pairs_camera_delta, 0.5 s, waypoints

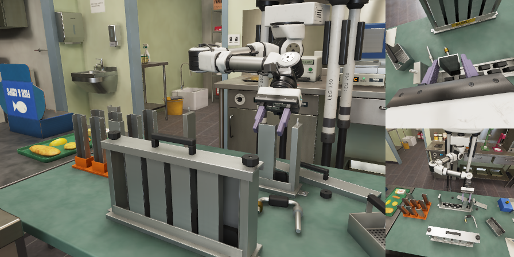R 192 0 802, -39 80 -45, -84 -12 52, 52. Base. Camera 387, -3 -96 -27

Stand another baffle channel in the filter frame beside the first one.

position x=+7 y=-25 z=+7 rotation rx=+0.0 ry=+0.1 rz=-0.2 grip=-5 | base forward=+0 left=+0 turn_left=+0.0
